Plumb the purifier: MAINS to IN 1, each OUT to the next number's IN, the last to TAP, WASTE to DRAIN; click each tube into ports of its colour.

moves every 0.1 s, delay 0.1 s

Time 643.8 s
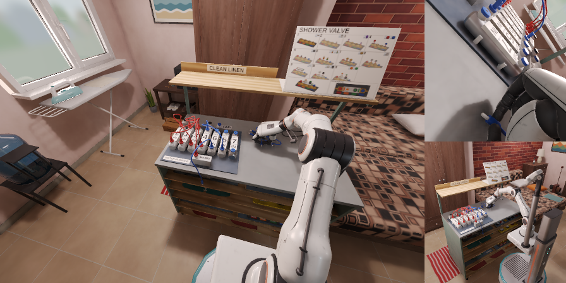C544 R585671421505597524403499524000t525552654i526580656m509564588r486561580l468560572e576572316 E514543

R491498458t502516493i503484491l501500500
R491498457499499500500t502518491i503481489m500500501
R491498460t503521489i505479487r500500501
R493499465499499501500t503523488i504477485
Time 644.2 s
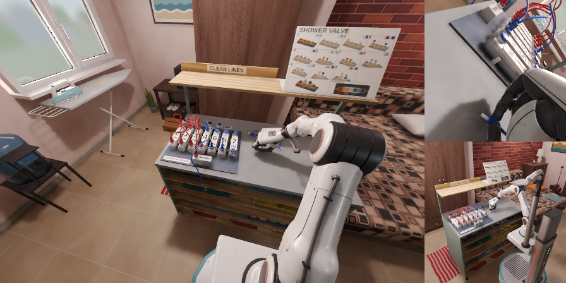C544 R580670402505597524403499523000t524553654i529580657m509564588r486562579l469560571e572556302 E514543

R494502471t504524487i502476484
R496505478
R497506484
R498507489t504522488i505477485
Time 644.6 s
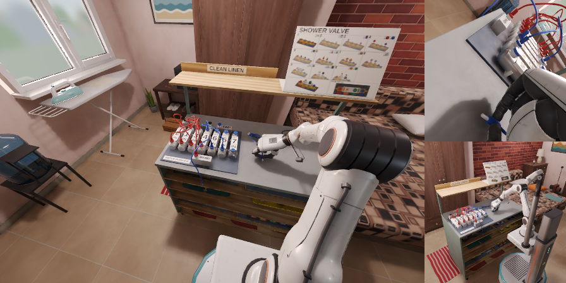C544 R578671393504597524403499522000t524553654i526580657m509564588r486562579l469560572e570552297 E514543

R498506493t503518491i504481488m500500499r499501498l500500499
Rt503514494i503485491m500501498r499501497l500501498
Rt502510496i502488494r499501498l500500499
Rm499500500
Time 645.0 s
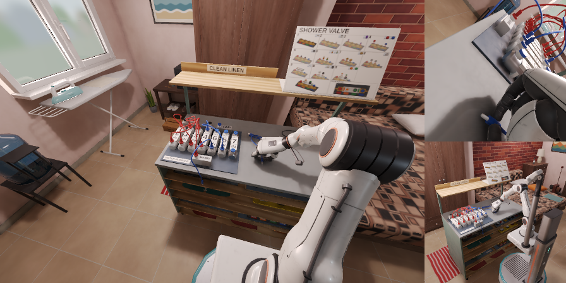C544 R578673390504597524403498522000t524552654i526580657m509565587r485562577l468561570e570552297 E514543

Rm500499501r500500501l501499501
Rt501506497i501493496m500500501
Rt500501500i500499500m501501499r500500499l500501500
Rt500499500i500501500m500501499r500500499
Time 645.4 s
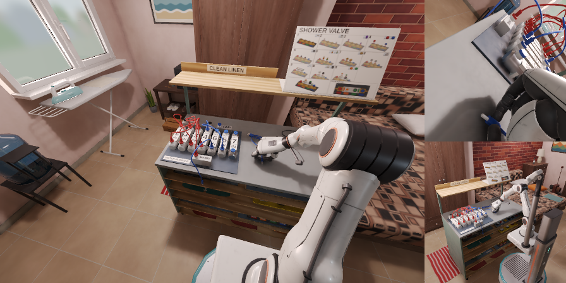C544 R578673390504597523403499522000t524551654i526580657m509565587r486562578l468560571e570552297 E514543

Rt500499500i500502500
Rt500498499i500502499
Rt501498499i500502499
Rt500493500i499508500m500498507r500500504l500499502
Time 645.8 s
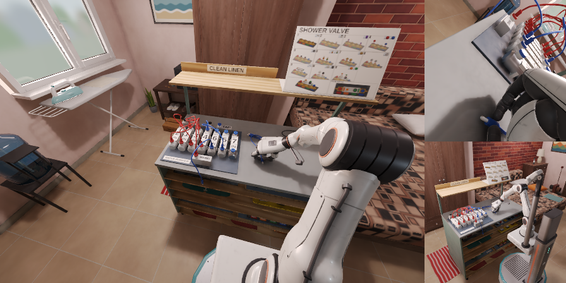C544 R578673390504597523403499522004t524549654i526583657m509565587r486562577l468561570e570552297 E514543

Rt500495500i499507500m500497511r500495507l501497505
Rm500497514r500497507l503494508
Rm500499510r500497510l502498506
Rm500500507l501498507
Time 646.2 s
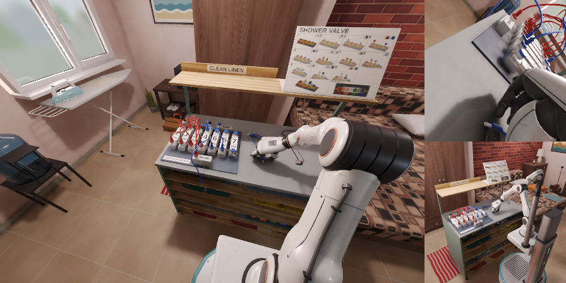C544 R578673390504597523403499522010t524544654i525590657m509562601r486558586l469556578e570552297 E514543

Rr500499506l501499505
Rm500500502r500500503
R500498499r500500503l501500503
R500497499498500500500m500500501
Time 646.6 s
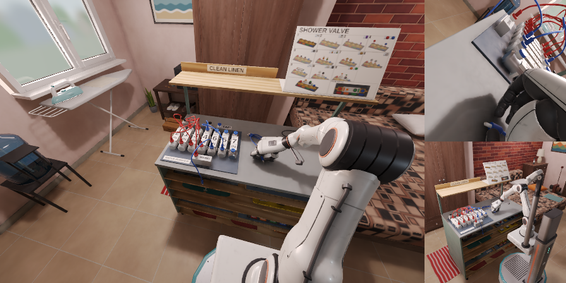C544 R578673390504597523403499522011t524544654i525590657m509562604r486557592l470555583e570552297 E514543

R501498499493500501500r500500501
R500499500488499503500
R499499501485499504500
R500498501483500504500
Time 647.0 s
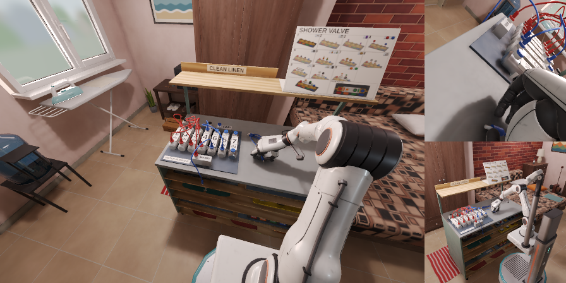C544 R578673390500600508402499522011t524544654i525590657m509562605r486557594l470555585e572556302 E514543

R500497500482500504500
R500498499482500504500
R500498500484500504500
R500498500488500503500
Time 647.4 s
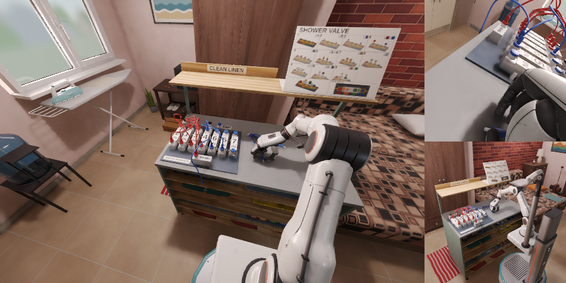C544 R578672388494598482402498522011t524544654i525590657m509562605r486557594l470555585e575567312 E514543

hold
R500499499498500500500
hold
hold
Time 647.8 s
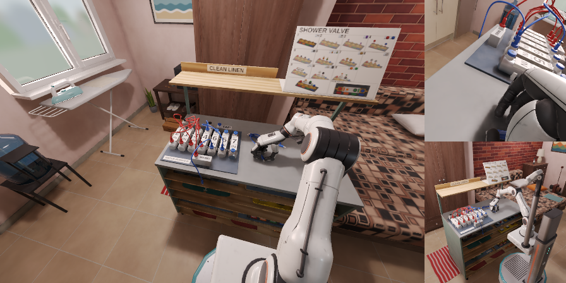C544 R578672388493597477403499522011t524544654i525590657m509562605r486557594l470555585e576569314 E514543

hold
R502497500500496500500
R504495501500492500500
R505496504500488500500
R505499507500486500500
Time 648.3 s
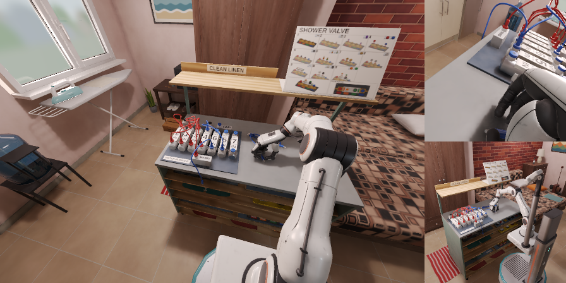C544 R579671389495597477401499517011t524544654i525590657m509562605r486557594l470555585e576571316 E514543

R503500508500487500500
R501500508500488500500
R500499505499492500500
R500500501499497500500
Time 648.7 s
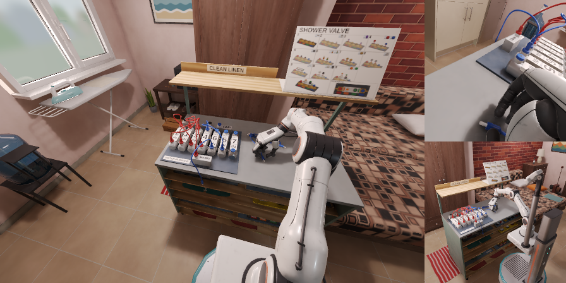C544 R580670393499597476400498495011t524544654i525590657m509562605r486557594l470555585e576581323 E514543

hold
hold
R500501499
R500503499
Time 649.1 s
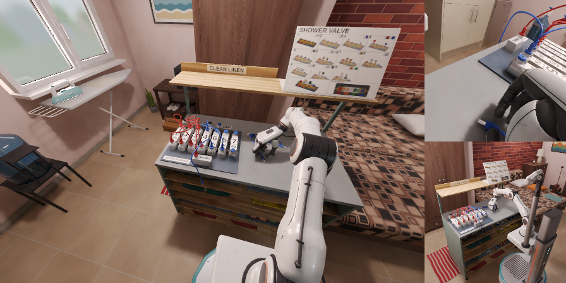C544 R580671393500597476400498495011t524544654i525590657m509562605r486557594l470555585e576582323 E514543

R500505499
R500505499
hold
hold
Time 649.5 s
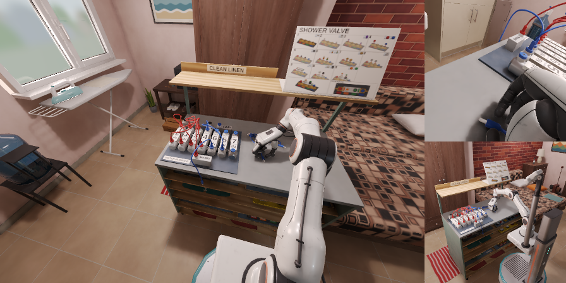C544 R580673393500597475400498495011t524544654i525590657m509562605r486557594l470555585e577582323 E514543

hold
R500500499
R500502499
R500503499
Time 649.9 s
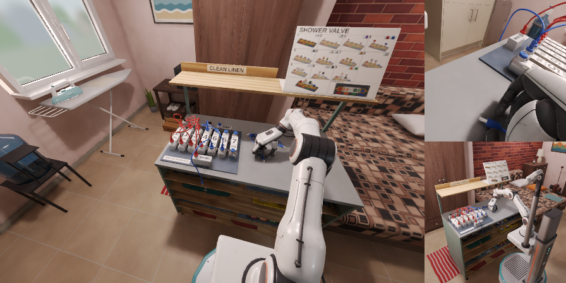C544 R580673393500597476400498495011t524544654i525590657m509562605r486557594l470555585e577582323 E514543

R500503499
R500503499
R500504499
R500504499
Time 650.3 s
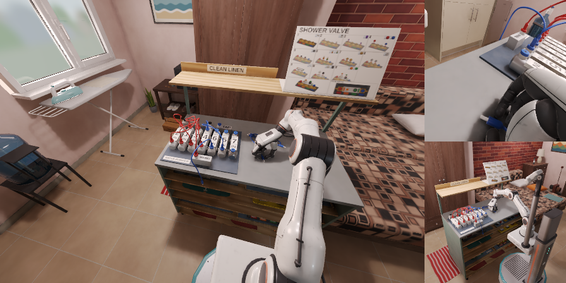C544 R580675393500597476400498495010t524544654i525590656m509562605r486557594l470555585e577583324 E514543

R500499499t500499501
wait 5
Rt500504501i500495500
hold
R499500499t500504500i501495500
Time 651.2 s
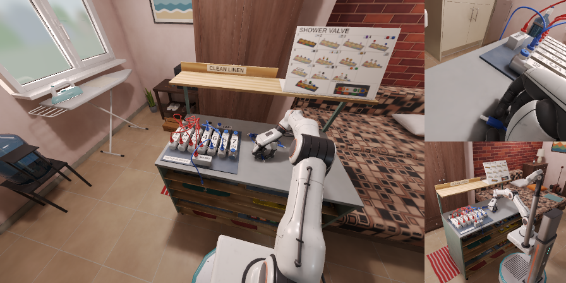C544 R581675393500597476400498495008t525545655i525588657m509562605r486557594l470555585e577583324 E514543

R499501499t500503500i501495500
Ri501495500
Ri500495500
R500501499t499503500i500495500
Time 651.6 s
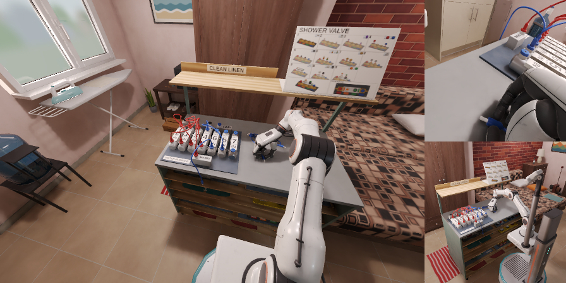C544 R580675393500597476400498495001t525549654i526582657m509562605r486557594l470555585e577583324 E514543

R500502499t500500499i500499499
Rt500504498i501496497m500500498r500500497l500500498
Rt501507496i502492495m500499495r500500496l501500496
Rt501509497i502491496r500500496
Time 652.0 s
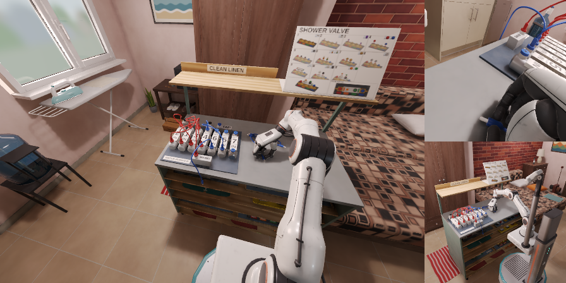C544 R580675393500597476400498495000t525550653i526580656m509562604r486557592l470555583e577583324 E514543

R500502499t501509497m500500495r500500496l501501496
Ri501491496m500500495r500500496l501501496
Rr500500496
Rm500500496r500501496l500501497
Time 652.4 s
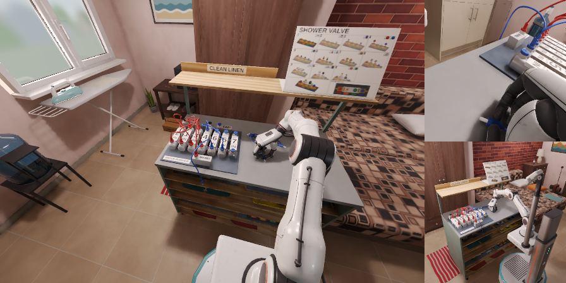C544 R581675393500597476400498495000t525550653i526579656m509561596r486557587l471556578e577583324 E514543

Rm500500496r500501496l500501497
hold
Rm500501496r499501496l500501497
hold
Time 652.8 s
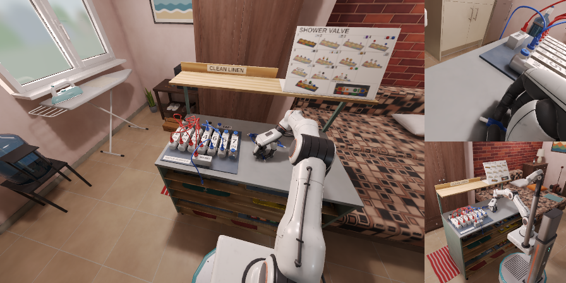C544 R581675393500597476400498495000t525550653i526579656m509562592r486558582l470558574e577583324 E514543

R499498497t501514494i502487493m500502498r499502498l500501499
R498494492t502522490i504479488r500502499
R497487487501501499500t503523489i505479487r500502499l500501500
R497478483502503498500t503519491i504482490m500501498r500502498l500501499
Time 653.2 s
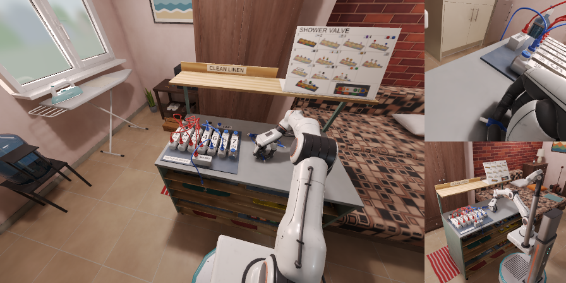C544 R580674391500597476400499495000t524551653i526579656m509563590r486560580l469559573e576581323 E514543

R497468484504505495500t502516493i503485492l500501498
R498457490506509492500t503518491i504482490l500500499
R498450497508513489500t503521490i504480488
R500450501509515488500t504523488i505478486m500500501
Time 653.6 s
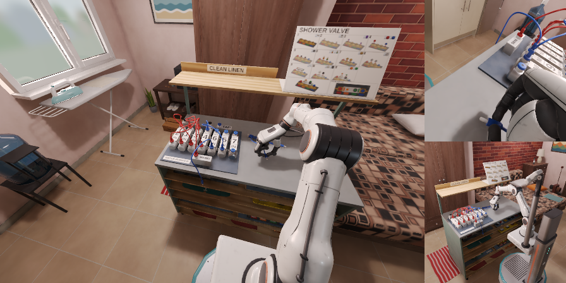C544 R579659386507598483401508506000t525551654i526579656m509564588r486561579l468560572e572564312 E514543

R500452502510515487500t504524487i505477485
R500454502511516486500
R500455502511516486500
R500456503511516486500
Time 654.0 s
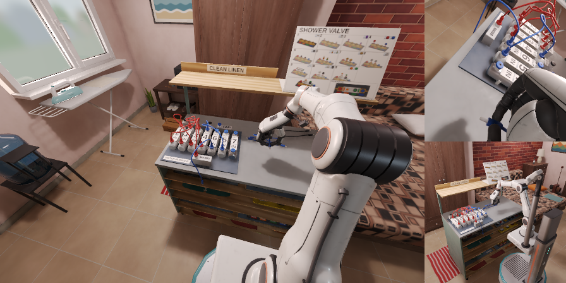C544 R581636389527596495410527535000t525552654i526579656m509564589r486561579l468560572e561546290 E514543

R501456503512517485500
R500455503512517485500
R500454503511516486500
R500454503511515486500
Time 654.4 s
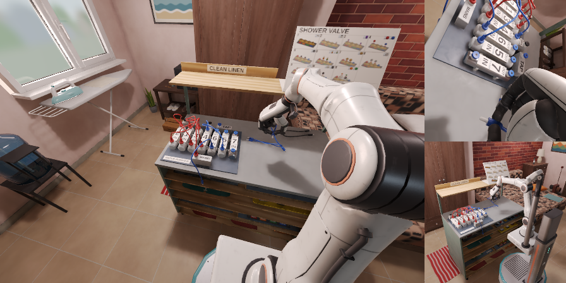C544 R582619391544590500427536558000t525552654i526579656m509564589r486561579l468560572e555540278 E514543

R500454503510514486500
R500455503509513488500
R501458504507511490500
R501464503505508492500
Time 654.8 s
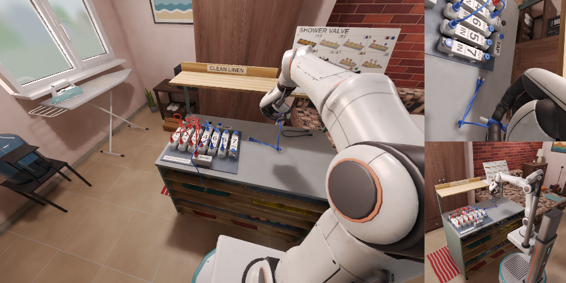C544 R583597393561579501450538578000t525552654i526579656m509564589r486561579l468560572e550537267 E514543

R501475502504505495500
R501488500502502497500
hold
hold
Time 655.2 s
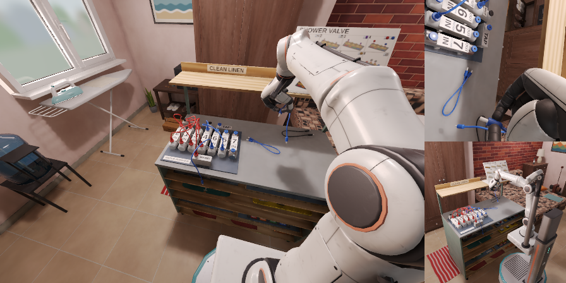C544 R583591394565576501455537581000t525552654i526579656m509564589r486561579l468560572e549537267 E514543

hold
R500499499
hold
hold
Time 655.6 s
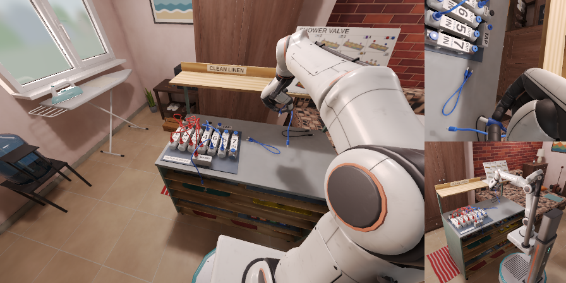C544 R583591394565576501455537581000t525552654i526579656m509564589r486561579l468560572e549537267 E514543

hold
hold
hold
hold
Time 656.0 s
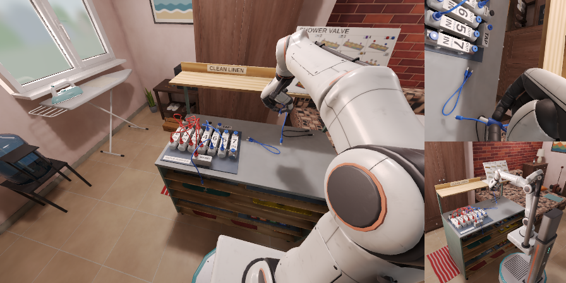C544 R583591394565576501455538581000t525552654i526579656m509564589r486561579l468560572e549537267 E514543

hold
hold
hold
hold
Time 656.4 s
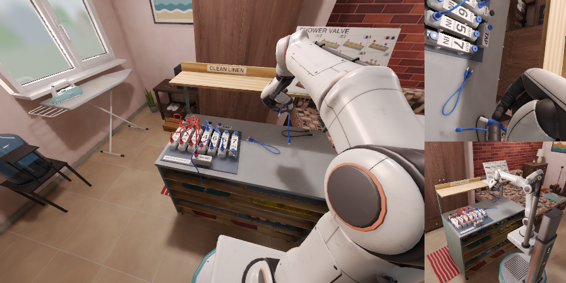C544 R583591394565576501455538581000t525552654i526579656m509564589r486561579l468560572e549537267 E514543

hold
hold
hold
hold
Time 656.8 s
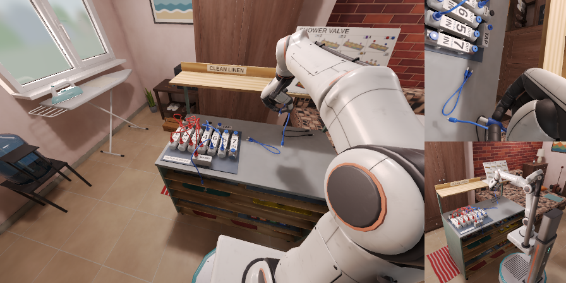C544 R583591394565576501455538581000t525552654i526579656m509564589r486561579l468560572e549537267 E514543

hold
hold
hold
hold
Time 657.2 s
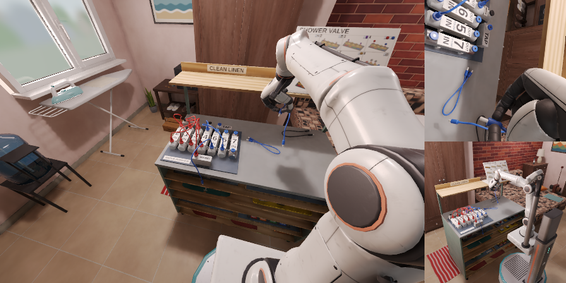C544 R583591394565576501455538581000t525552654i526579656m509564589r486561579l468560572e549537267 E514543

hold
hold
hold
hold
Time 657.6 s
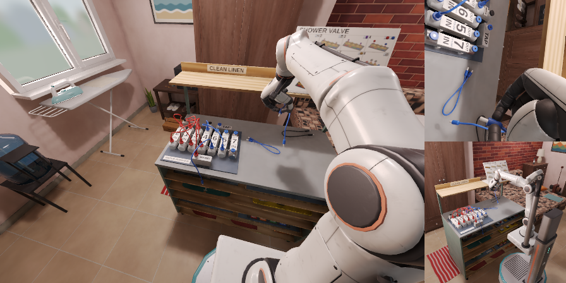C544 R583591394565576501455538581000t525552654i526579656m509564589r486561579l468560572e549537267 E514543

hold
hold
hold
hold
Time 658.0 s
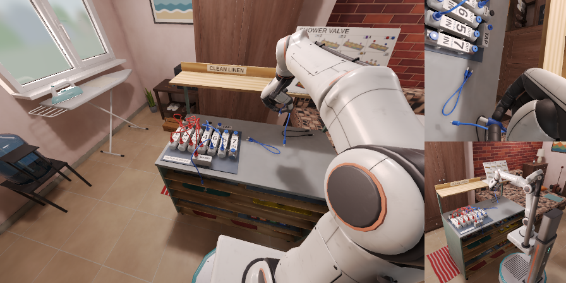C544 R583591394565576501455538581000t525552654i526579656m509564589r486561579l468560572e549537267 E514543

hold
hold
hold
hold
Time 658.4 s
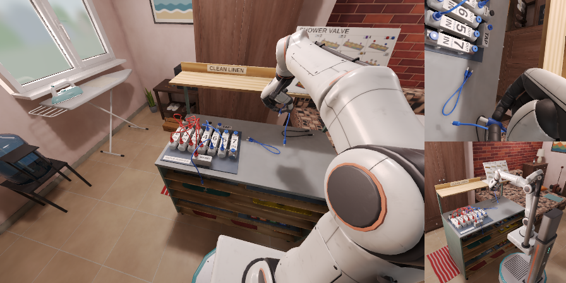C544 R583591394565576501455538581000t525552654i526579656m509564589r486561579l468560572e549537267 E514543

hold
hold
hold
hold
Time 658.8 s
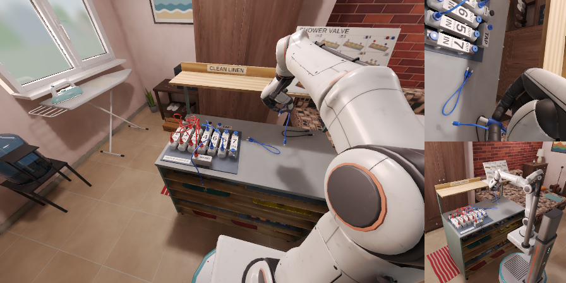C544 R583591394565576501455538581000t525552654i526579656m509564589r486561579l468560572e549537267 E514543

hold
hold
hold
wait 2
R500501490500502502500
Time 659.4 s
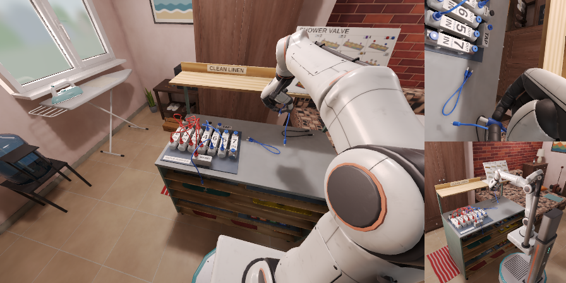C544 R583591394565576501455538581000t525552654i526579656m509564589r486561579l468560572e549537267 E514543

R499502481499505504500
R498503472499508507500
R498505465498511509500
R498506458498515512500
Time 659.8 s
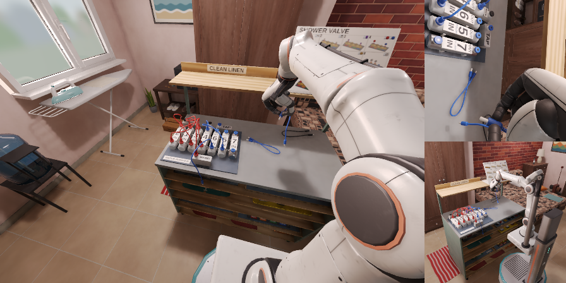C544 R582593385559581495460535584000t525552654i526579656m509564589r486561579l468560572e549536259 E514543

R497507453497518514500
R497508453496520515500
R498508455495521515500
R498509457494522515500
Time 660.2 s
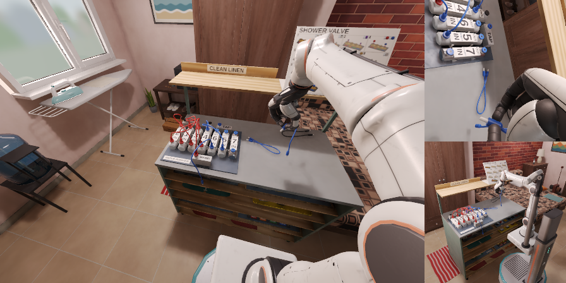C544 R580597365538590479476532592000t525552654i526579656m509564589r486561579l468560572e547536248 E514543

R497509458493523514500
R496510459492523514500
R496511460492524514500
R496512463492524513500
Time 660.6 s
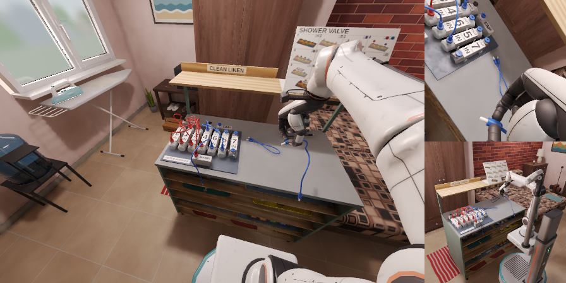C544 R577601348512593464497536593000t525552654i526579656m509564589r486561579l468560572e545536242 E514543

R495513465491524512500
R494516466490524512500t505525486i505477486
R493520468490525512500
R491522472489525511500
